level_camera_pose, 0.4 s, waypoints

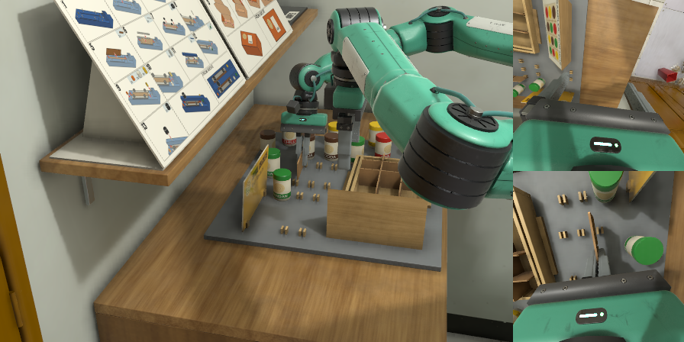R 101 663 1397, -6 96 -26, -98 0 22, 2. L 154 444 982, 0 100 0, -27 0 -96, 110. Base. Camera 723, -1 44 90, 100 2 0
R525666599494596474402500522002 L538611495500600500473500404110 B500500500

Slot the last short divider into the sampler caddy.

R540656590506597475403500476000 L539611495
